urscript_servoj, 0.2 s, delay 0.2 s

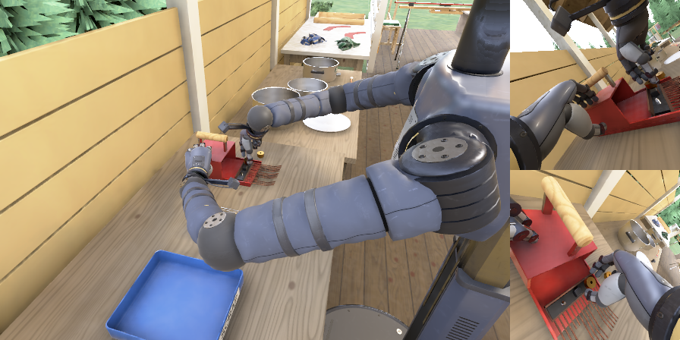R joints 58 30 -71 97 26 -108 107, 563 -182 50, 2 -2 -100, 61 -79 2, 33, tips 15 23 124, 24 71 126, 7 71 126, -10 40 66, -21 39 59. L joints 64 21 -91 65 21 19 46, 650 -67 67, 35 -63 -69, -32 61 -72, 48, tips 15 -15 124, 21 -78 126, 4 -79 125, -12 -79 122, -28 -81 109. Torso joints 736. Base. Camera 157 630 628, 35 -74 -57, -91 -42 0
servoj([1.0126, 0.5177, -1.2450, 1.6988, 0.4599, -1.8889, 1.8591]) # right
rq_move(166) # right
set_thumb([0.015, 0.023, 0.124]) # right
set_index([0.024, 0.071, 0.126]) # right
set_middle([0.007, 0.071, 0.126]) # right
set_ring([-0.010, 0.040, 0.066]) # right
set_little([-0.021, 0.039, 0.059]) # right
servoj([1.1125, 0.3696, -1.5914, 1.1284, 0.3751, 0.3353, 0.8040]) # left
rq_move(126) # left
set_thumb([0.015, -0.015, 0.124]) # left
set_index([0.021, -0.078, 0.126]) # left
set_middle([0.004, -0.079, 0.125]) # left
set_ring([-0.012, -0.079, 0.122]) # left
set_little([-0.028, -0.081, 0.109]) # left
set_torso([0.736])
set_base([0.000, 0.000, 0.0000])

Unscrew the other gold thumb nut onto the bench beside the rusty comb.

servoj([1.0142, 0.5010, -1.2410, 1.6697, 0.4619, -1.9029, 1.8677]) # right
set_thumb([0.015, 0.024, 0.124]) # right
set_ring([-0.010, 0.040, 0.065]) # right
set_little([-0.021, 0.040, 0.059]) # right
servoj([1.1187, 0.3555, -1.6253, 1.0996, 0.3734, 0.3323, 0.8273]) # left
rq_move(167) # left
set_index([0.021, -0.077, 0.126]) # left
set_middle([0.005, -0.059, 0.121]) # left
